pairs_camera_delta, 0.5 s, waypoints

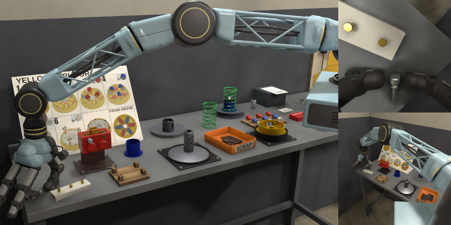R -364 230 1048, -2 95 30, -46 26 -85, 24, tips 0 -25 158, 30 125 157, 0 22 160, -30 125 157. Camera 568, 0 -94 -33

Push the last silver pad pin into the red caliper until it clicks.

position x=+0 y=+1 z=+0 rotation rx=-0.1 ry=+0.0 rz=+0.0 grip=-14 thumb thumb_x=+0 thumb_y=+5 thumb_z=+0 index index_x=+0 index_y=+0 index_z=+0 middle middle_x=+0 middle_y=-9 middle_z=+0 ring ring_x=+0 ring_y=+0 ring_z=+0
